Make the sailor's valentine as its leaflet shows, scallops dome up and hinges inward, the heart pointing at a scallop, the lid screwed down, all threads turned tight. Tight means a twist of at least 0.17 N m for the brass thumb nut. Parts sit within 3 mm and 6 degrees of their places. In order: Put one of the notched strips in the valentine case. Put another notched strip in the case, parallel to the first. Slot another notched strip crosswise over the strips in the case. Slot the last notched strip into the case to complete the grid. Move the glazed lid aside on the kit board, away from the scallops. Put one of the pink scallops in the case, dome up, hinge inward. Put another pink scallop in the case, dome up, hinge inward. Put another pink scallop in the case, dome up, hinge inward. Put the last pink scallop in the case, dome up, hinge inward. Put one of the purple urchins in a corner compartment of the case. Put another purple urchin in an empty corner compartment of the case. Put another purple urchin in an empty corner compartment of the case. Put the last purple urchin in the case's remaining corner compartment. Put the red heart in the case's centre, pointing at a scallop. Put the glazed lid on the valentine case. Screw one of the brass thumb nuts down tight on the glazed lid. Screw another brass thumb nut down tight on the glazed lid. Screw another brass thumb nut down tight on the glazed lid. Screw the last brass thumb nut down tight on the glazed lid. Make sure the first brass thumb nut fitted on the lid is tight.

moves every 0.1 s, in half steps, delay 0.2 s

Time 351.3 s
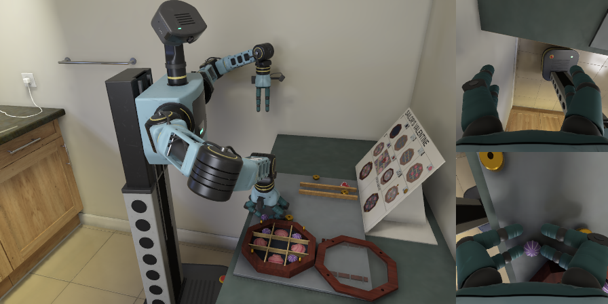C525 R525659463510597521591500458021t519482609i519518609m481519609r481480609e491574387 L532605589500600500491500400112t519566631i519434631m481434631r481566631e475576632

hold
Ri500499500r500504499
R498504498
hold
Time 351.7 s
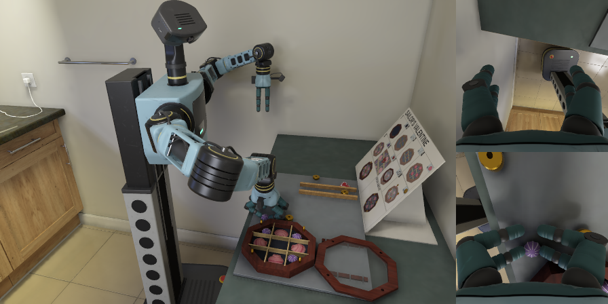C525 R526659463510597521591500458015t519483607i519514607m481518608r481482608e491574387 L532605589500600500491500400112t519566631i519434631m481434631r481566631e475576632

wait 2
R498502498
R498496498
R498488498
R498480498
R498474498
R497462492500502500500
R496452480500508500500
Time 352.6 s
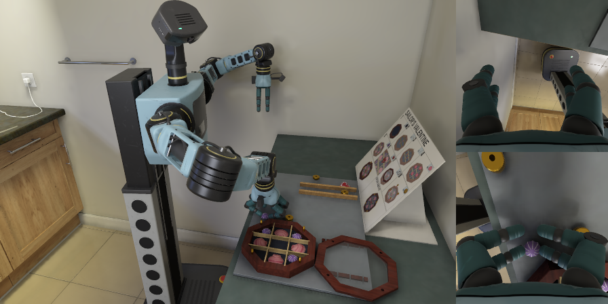C525 R526657462510597521591500458015t519483607i519514607m481518608r481482608e490574387 L532605589500600500490500400112t519566631i519434631m481434631r481566631e475576632

R491448451500520500500
R488450421500532500500
R484462395500542500500
R482474383500548500500
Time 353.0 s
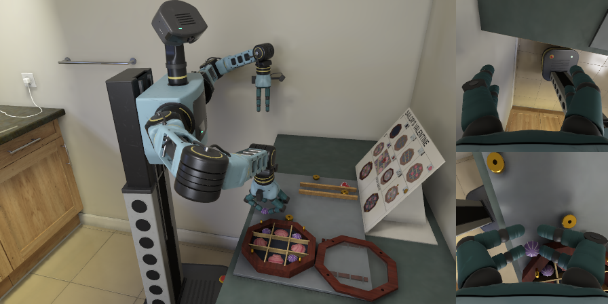C525 R525649458512597521587500451015t519483607i519514607m481518608r481482608e484572384 L532606589500600500490500400112t519566631i519434631m481434631r481566631e475576632

R482488377500550500500
R482498377498550500500
R482506383498548502500
R482514395498542502500
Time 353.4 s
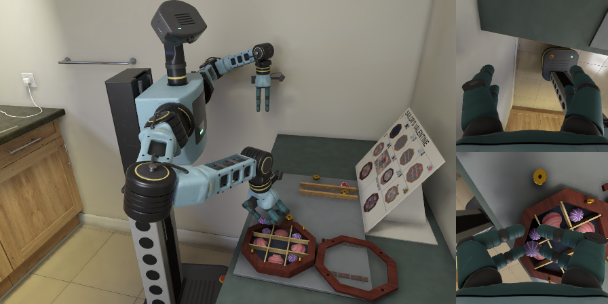C525 R523645438517597518571500429015t519483607i519514607m481518608r481482608e460577378 L532605589500600500491500400112t519566631i519434631m481434631r481566631e475576632

R486522419498532502500
R488526443498524500500
R493520471
hold
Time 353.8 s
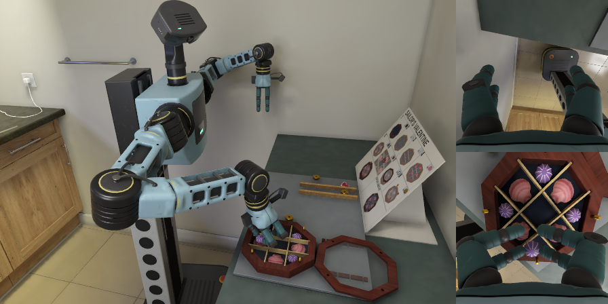C525 R521647421520597514553501415015t519483607i519514607m481518608r481482608e443582379 L532605589500600500491500400112t519566631i519434631m481434631r481566631e475576632

hold
R498500500
hold
hold
hold
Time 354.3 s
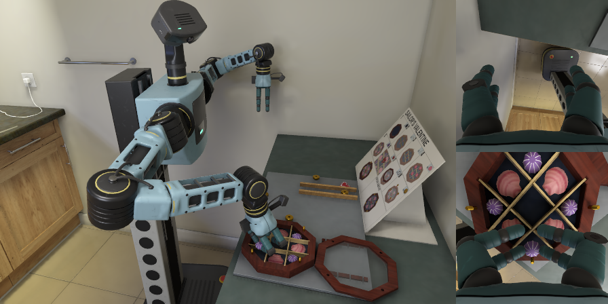C525 R520649418521597512549500413015t519483607i519514607m481518608r481482608e441582379 L532605589500600500490500400112t519566631i519434631m481434631r481566631e475576632

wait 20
R500500502
R500506500
R500514500
R498518498
R498516500
R498512500
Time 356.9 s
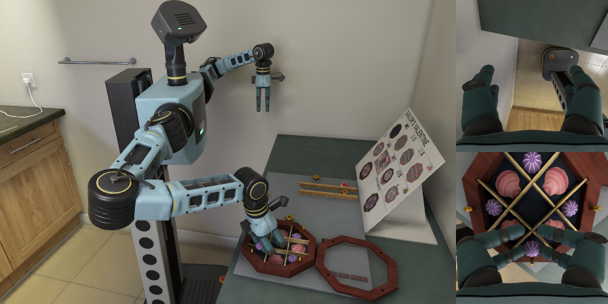C525 R521650418521597512549500413015t519483607i519514607m481518608r481482608e441582379 L532605589500600500490500400112t519566631i519434631m481434631r481566631e475576632

hold
hold
R498500500
hold
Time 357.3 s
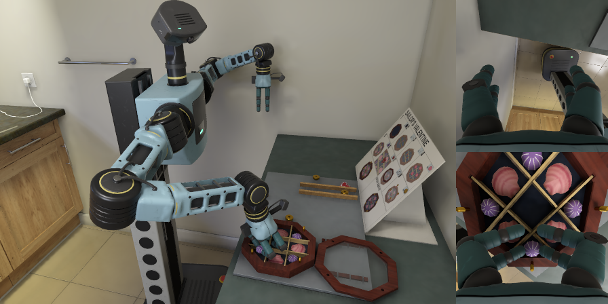C525 R521653418521597512549500413015t519483607i519514607m481518608r481482608e442582379 L532605589500600500490500400112t519566631i519434631m481434631r481566631e475576632

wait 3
Rt500498501i500503501m500499499r500501499
Rt500496501i500506502m500502500r500498500
Rt500496502i500506502m500503501r500497501
Rt500497501r500497501
Rm500502501
hold
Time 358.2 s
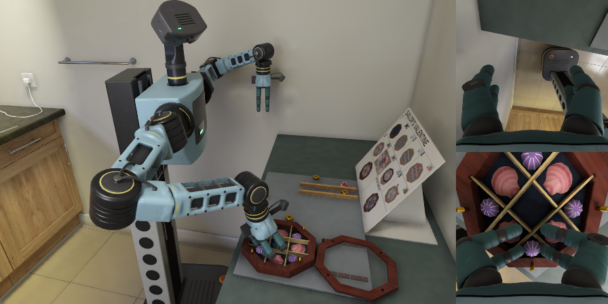C525 R521653418521597512549500413023t519480609i519519609m481520609r481480609e442582379 L532605589500600500490500400112t519566631i519434631m481434631r481566631e475576632

Ri500501500m500502500
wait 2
R498490498m500502501
R498480498
R498468500m500500501
